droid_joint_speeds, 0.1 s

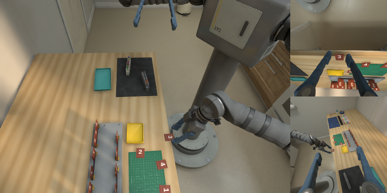R joints 63 53 -22 144 -126 105 -2, 408 -134 405, 53 58 -62, 75 -66 3, 124. L joints 54 49 -77 123 73 -82 52, 466 122 26, 31 -28 -91, 71 71 2, 52. Camera 838 319 749, -42 -48 -77, -78 63 4

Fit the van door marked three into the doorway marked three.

[0.00, 0.00, 0.00, 0.00, 0.00, 0.00, 0.00, 0.00, -0.21, -0.03, 0.01, 0.04, -0.42, -0.01, 0.53, 0.58]
